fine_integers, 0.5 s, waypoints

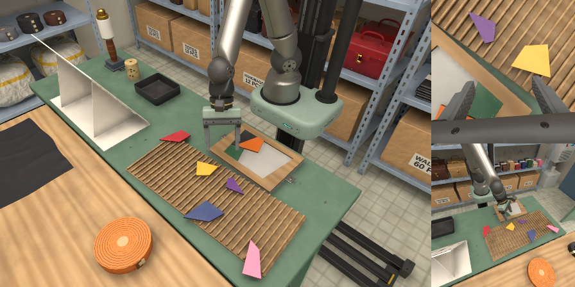R 489 98 833, 29 30 -91, 71 -70 0, 77. Base. Camera 959 546 1481, -50 -51 -70, -70 71 -2
48926,9817,83313,-26832,-11262,-5915,7675,0,0,0

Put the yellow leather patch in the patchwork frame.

53343,8178,83286,-30220,-2583,-6591,8075,-2,-21,0
